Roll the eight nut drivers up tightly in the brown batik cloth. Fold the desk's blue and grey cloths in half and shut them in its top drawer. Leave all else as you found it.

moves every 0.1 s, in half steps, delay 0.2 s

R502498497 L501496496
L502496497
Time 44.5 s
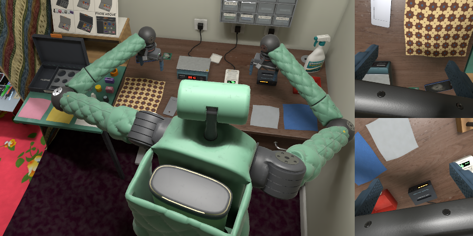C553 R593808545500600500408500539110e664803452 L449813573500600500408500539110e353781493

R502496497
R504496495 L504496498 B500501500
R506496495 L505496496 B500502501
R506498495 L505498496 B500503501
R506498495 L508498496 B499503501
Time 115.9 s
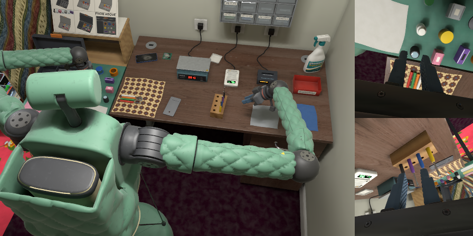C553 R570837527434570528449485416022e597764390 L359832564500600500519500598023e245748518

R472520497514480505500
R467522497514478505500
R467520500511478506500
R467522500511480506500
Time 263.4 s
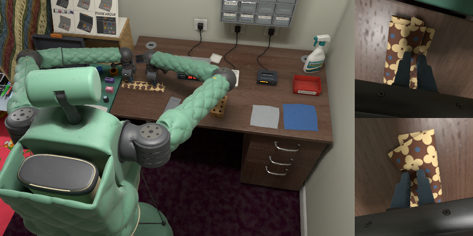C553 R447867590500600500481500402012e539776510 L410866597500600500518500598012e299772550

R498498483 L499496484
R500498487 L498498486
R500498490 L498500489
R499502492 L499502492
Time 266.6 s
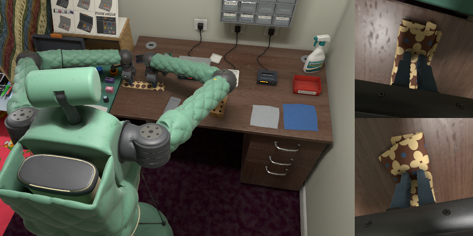C553 R446869589500600500481500402012e539778509 L410868597500600500518500598012e299774549

R502500507 L502498507
R502500507 L501498506
R501498506 L501498506
R501498506 L502498507
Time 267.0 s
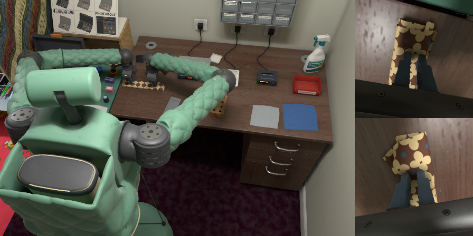C553 R447869591500600500481500402012e538778510 L410868598500600500519500598012e299774549

R502500507 L502498507
R502498507 L502498507
R502498504 L502498507498500499500
R501498506 L502498507
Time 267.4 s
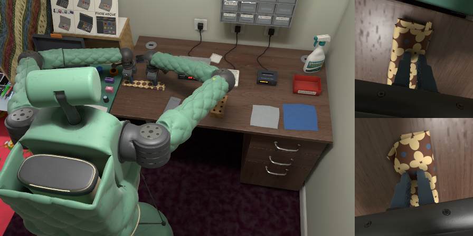C553 R447868593500600500481500402012e538778510 L410868600500600500518500598012e300774550

R502498507 L502498507
R502500507 L502498507
R502498507 L501498506
R504498505 L501498506
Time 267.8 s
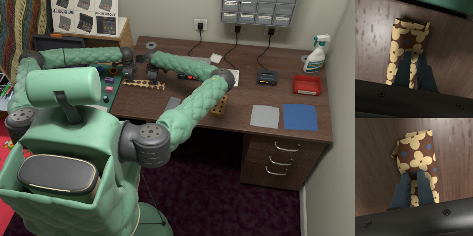C553 R447869594500600500481500402012e537778511 L411868602500600499519501598012e301775550

R502498504 L502498507
R501498506 L504498505
R502498507 L504498505
R502498507 L502500507
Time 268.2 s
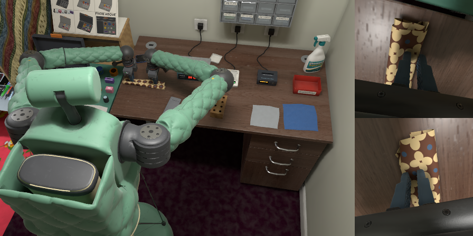C553 R448868596500600500481500402012e536778511 L411868604500600499518501598012e302775550

R502498507 L502498507
R502500507 L502498507
R502498507 L502500507
R501498506 L501498506
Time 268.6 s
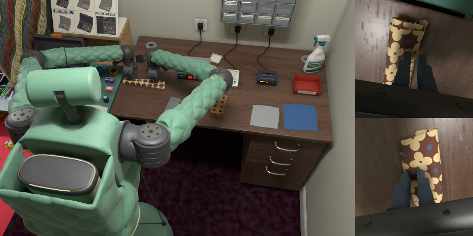C553 R448869598500600500481500402012e535778512 L411868606500600499519501598012e303775551

R501498506 L501498506
R502498507 L501500506
R502498507 L501498506
R501500506 L502498507
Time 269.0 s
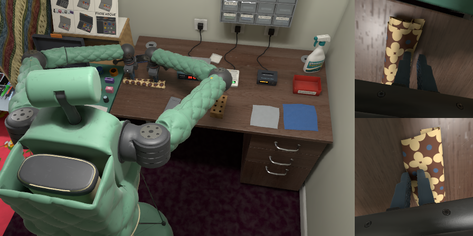C553 R449869600500600500481500402012e534779513 L412868607500600499519501598012e304775551

R502498504 L502498507
R502498504 L502498504
hold
hold
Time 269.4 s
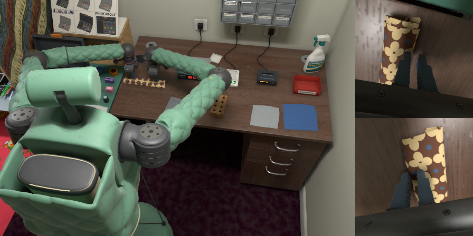C553 R449869601500600500481500402012e534779513 L412868609500600499518501598012e305775551

hold
hold
R502494497 L500494497
R504490498 L500490497502500501500
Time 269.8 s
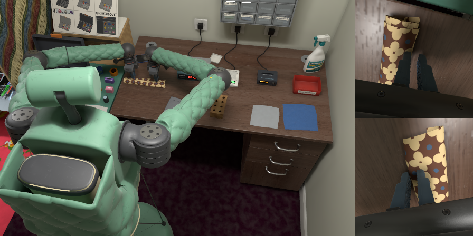C553 R449869601500600500481500402012e534779513 L412868609500600499519501598012e305775551

R504488498 L500488497
R502486494 L499486494
R503484490 L500484490
R502484487 L498482486
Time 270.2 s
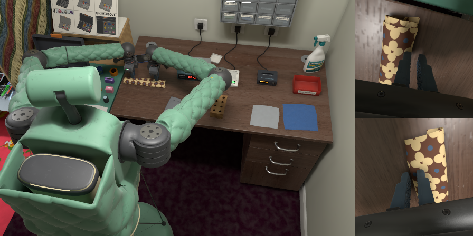C553 R450867601500600500481500402012e535778513 L412867609500600500519500598012e304774551

R502484487 L498482483
R505484486 L498484483
R503488490 L498490489
L501494496
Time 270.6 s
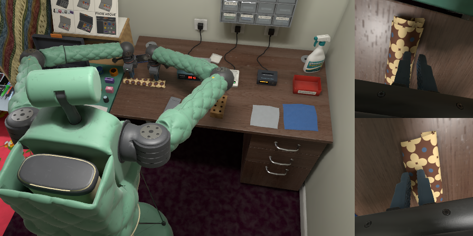C553 R450864599500600500481500402012e537777511 L411863606500600500518500598012e302773551

hold
hold
R501496498500500500540 L500498497502500501540
R501496496500500500540 L499498492503500500540
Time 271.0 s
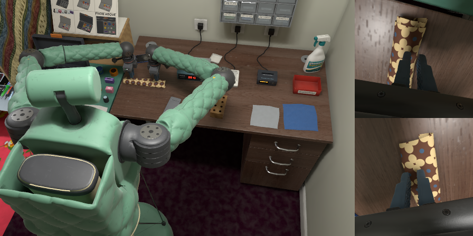C553 R450864598500600500481500402012e537776511 L411863606500600500518500598012e302773551

R499498492500500500540 L498498489501500498540
R497498490500500500540 L500498487500500500540
R499498492500500500540 L498498489500500500523
R499498492500500500540 L497500488
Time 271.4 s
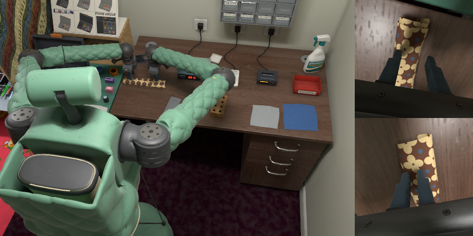C553 R450864597500600500481500402012e538776511 L411863604500600501519499598057e301773550

R499500492500500500539 L498500489
R498502493 L499502492
R500506497 L500506497
R500508497 L500508497
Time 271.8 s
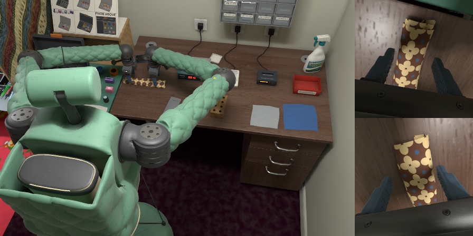C553 R450864596500600500481500402072e538777511 L411864602500600501519499598062e300773550

R500508497 L501506498
R500506497 L501506498
R501506498 L500506497
R501508498 L500506497
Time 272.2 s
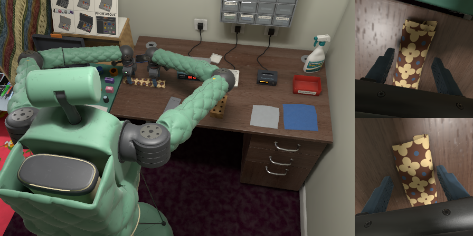C553 R449867596500600500481500402072e538778511 L411866602500600501519499598062e300775550

R500508497 L501508498
R500506497 L501508498
R501506498 L500508497
R501506498 L500508497e521510506
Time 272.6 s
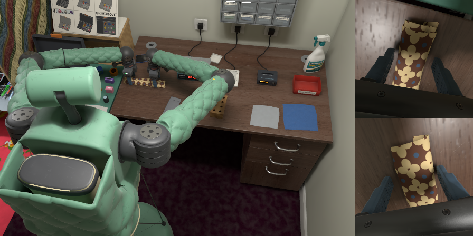C553 R449869596500600500481500402072e537779510 L411869602500600501519499598062e301776550

R501506498 L501508498e521508506
R501506498 L501506498
R501506498 L500506497
hold
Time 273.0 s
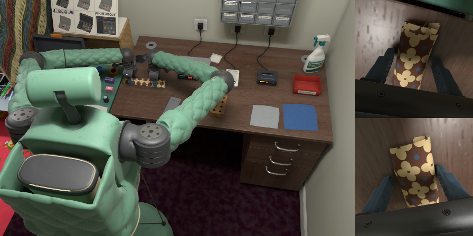C553 R450871596500600500481500402072e537781510 L411871602500600501519499598062e301776550

hold
R500498497
hold
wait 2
R501496498500500500484 L501498498500500500488
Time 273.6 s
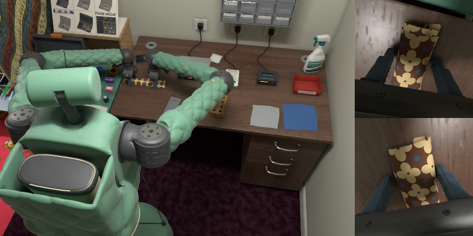C553 R449872596500600500481500402072e537781510 L411872602500600501519499598062e301777550

R501496496
Re491500506 L501496498499500502500
R501496496502500501500 L503496500
hold
hold
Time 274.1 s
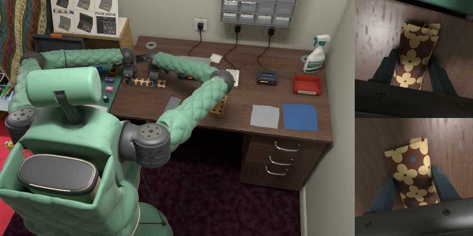C553 R450872596500600500481500402056e537780510 L411872602500600500519500598050e302777550

hold
hold
hold
R500498500501500498490 L498496499500500500494
hold
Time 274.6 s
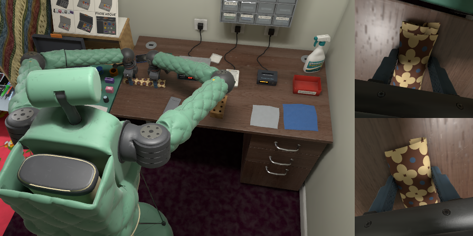C553 R450872596500600500481500402056e537780510 L411872602500600500519500598050e302777550

R500496500 L500496500
R502496501 L502496501501500498500
hold
L498498499
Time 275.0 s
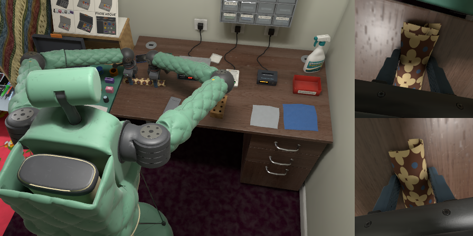C553 R450872596500600501481501402046e537780511 L411872603500600500519500598044e302777550

hold
hold
hold
hold
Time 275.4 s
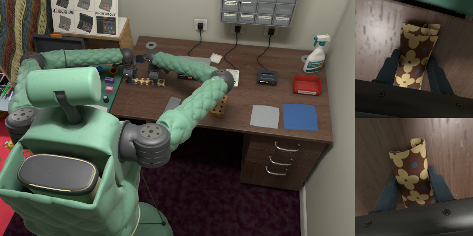C553 R450872596500600501481501402046e537780511 L411872603500600500519500598044e302777550

R500498497498500499492 L501496498500500500493
hold
R500496500 L503498500
L502498501499500502500
hold
L501496498
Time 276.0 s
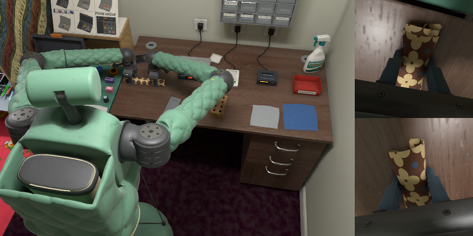C553 R450872596501600500481500402038e536780511 L411872603500600500519500598037e302777550

hold
hold
hold
hold
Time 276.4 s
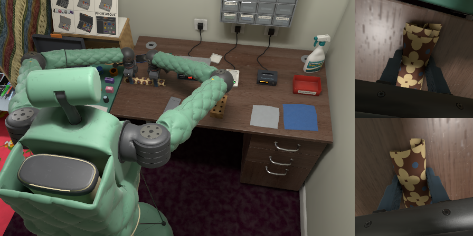C553 R450872596501600500481500402038e536780511 L411872603500600499519501598037e303777550

R501498498500500503528 L501498498500500500523
hold
L500498497501500498500
hold
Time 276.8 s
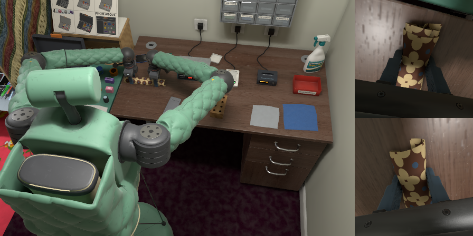C553 R450872596500600500481500402050e537780511 L411872603500600499519501598047e303777550

hold
R500494497 L501494498
R500488497 L501486498
R501480498 L501480498502500501500
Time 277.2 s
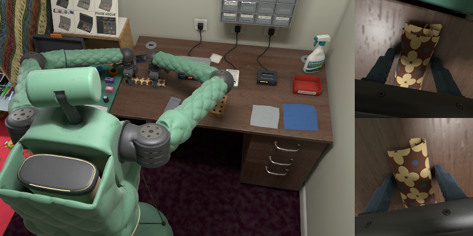C553 R450872596500600500481500402066e537780511 L411872603501600500519500598060e302777550

R502476497 L500476497
R502476497 L500476497
R500476497 L501474498
R498476499 L501476498
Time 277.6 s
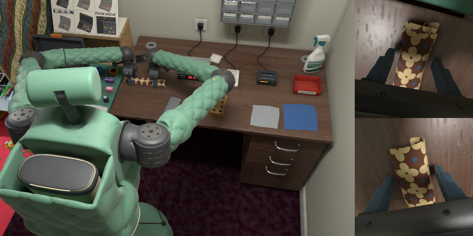C553 R450867596500600500481500402066e538778510 L411867603500600500519500598060e301775550

R500476497 L498476499
R500476497 L498476499
R501476498 L501474498
R501476498 L501476498e511492506
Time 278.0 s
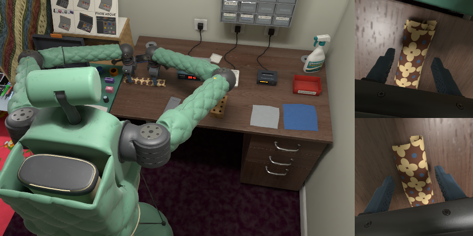C553 R450863596500600500481500402066e539776510 L411863603500600500519500598060e300773550

R501476498 L500476497
R501476498 L500476497
R501484498 L501484498
R500494497
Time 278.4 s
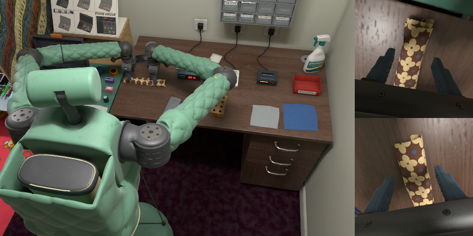C553 R450858596500600500481500402066e540774510 L411858603500600500519500598060e299770551

Re487504508
hold
hold
R499472492 L500472490
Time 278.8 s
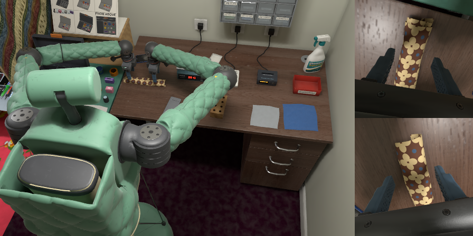C553 R450858596500600500481500402066e539773511 L411858603500600500519500598060e300770551

R498448483 L498448483
R497440478 L496440479
R495444476500498500500e506476502 L497444478
R495448474 L497448475
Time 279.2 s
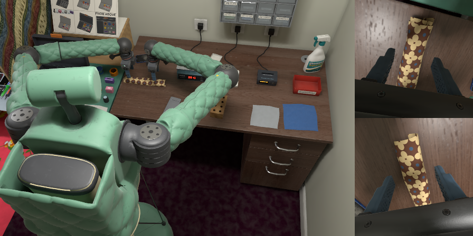C553 R449849593500600500481500402066e542770510 L410849601500600501519499598060e297766550

R496454472 L495454471e494482501
R496458469500500500500 L494456468
R494456465 L495454466
R495458464 L495458464
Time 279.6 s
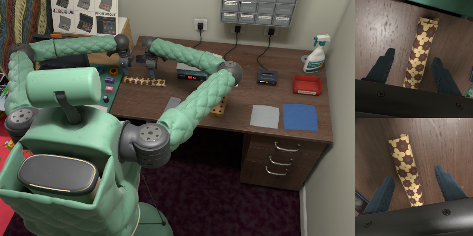C553 R448839588500600500482500402066e546764508 L409839595500600501518499598060e293761549

R494456465 L495458464
R494458465 L494458465
R495462466 L494460468
R499476479 L497476480
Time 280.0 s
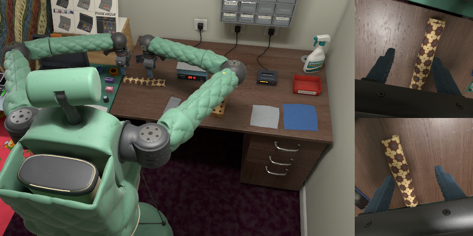C553 R447830580500600501482500402066e549761506 L408830587500600501519499598060e288758548

R499490492 L499492492
hold
L501498498
hold
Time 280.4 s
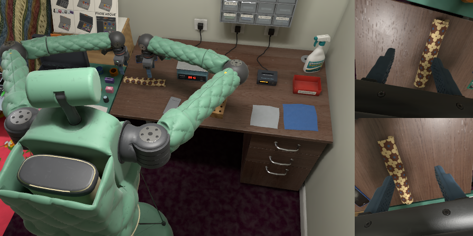C553 R446827578500600500482500402066e550760506 L407827585500600500518500598060e287757548

B502499496
B505497488
B508494480
B512491473
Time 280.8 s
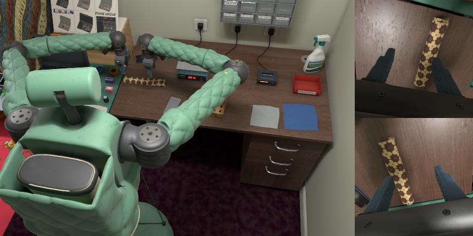C553 R450827578500600500480500402066e553760504 L411827586500600500520499598060e291756551

B516489465
B518487458
B520485452
B522484448
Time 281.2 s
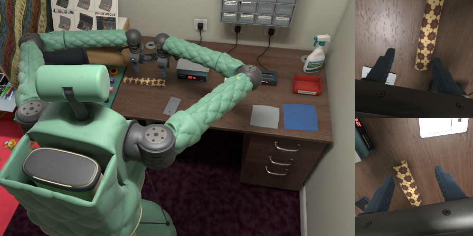C553 R475828577500600500470500405066e569760492 L438828589500600500531500595060e314757567

B524482443
B525481441
B526480437
B526480436
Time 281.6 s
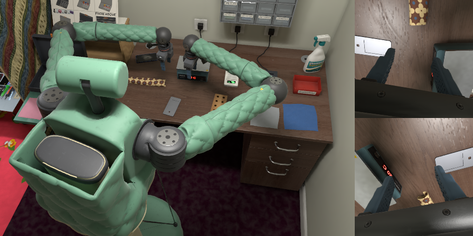C553 R514827570500600500454500411066e593760471 L479827588500600500546500589060e353756587

B526479436
B526480438
B525481441
B523483446
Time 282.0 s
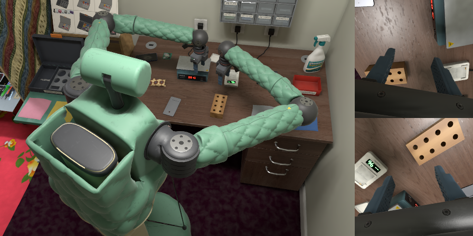C553 R557827554500600500438500421066e615760442 L526827579500600500562500578060e402756602

B521485450
B518487456
B516488463
B513490470
